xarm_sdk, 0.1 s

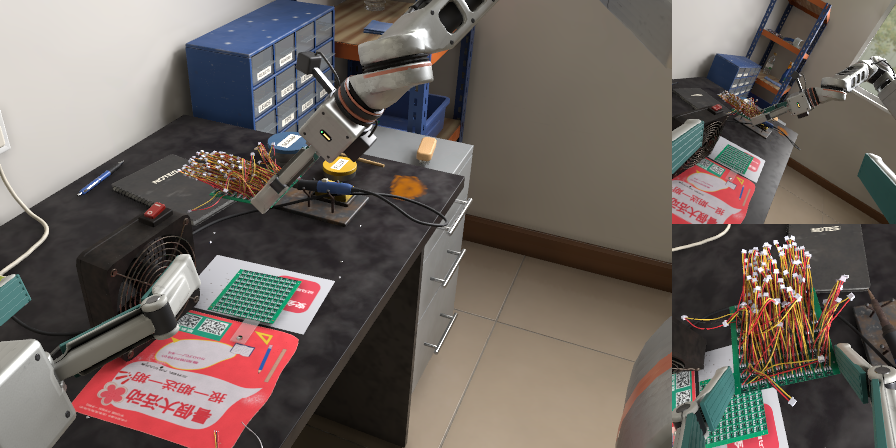R 673 -200 132, 63 2 -78, 3 -100 0, 100. L 565 255 307, 20 -98 -7, -94 -21 28, 144. Camera 220 562 629, 36 -76 -54, -90 -43 1
right.set_servo_cartesian([673.2, -200.4, 132.3, 179.9, -38.7, 2.1])
right.set_gripper_position(591)
left.set_servo_cartesian([564.5, 255.5, 306.9, 103.9, -73.0, -2.0])
left.set_gripper_position(850)

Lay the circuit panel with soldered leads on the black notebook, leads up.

right.set_servo_cartesian([732.7, -231.7, 133.3, 179.9, -38.7, 1.6])
right.set_gripper_position(501)
